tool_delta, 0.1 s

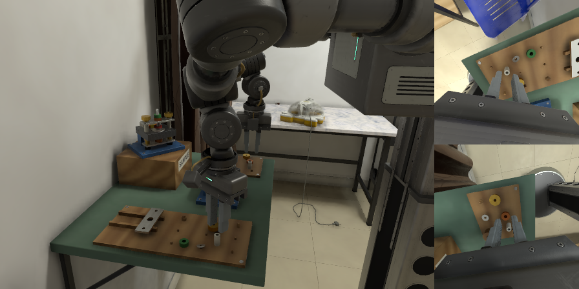R 120 370 964, 0 100 0, 99 0 -14, 22. L 7 371 543, 0 100 0, -68 0 73, 22. Base. Camera 435, 1 35 94, 100 -2 0

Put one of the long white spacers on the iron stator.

R500500500500500500500 L500500504500500500500 B500500500
